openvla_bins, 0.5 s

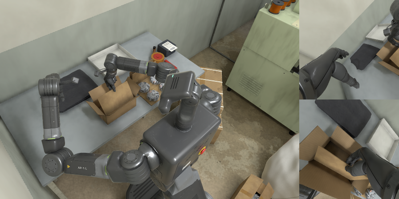R -227 -62 1399, 31 83 46, -61 -20 77, 0, tips 15 40 124, 24 53 125, 6 53 125, -10 42 56, -22 41 51. L -440 -52 1094, -10 46 88, 36 84 -39, 96, tips 15 12 123, 21 -106 124, 4 -106 125, -13 -107 122, -28 -104 102. Base. Camera 2049, 5 -62 -78

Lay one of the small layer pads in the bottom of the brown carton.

130 161 163 128 128 128 1 127 127 129 128 128 128 128 128 128 128 128 128 128 128 128 128 128 128 128 128 128 255 128 128 128 128 128 128 128 128 128 128 128 128 128 128 128 128 128 128
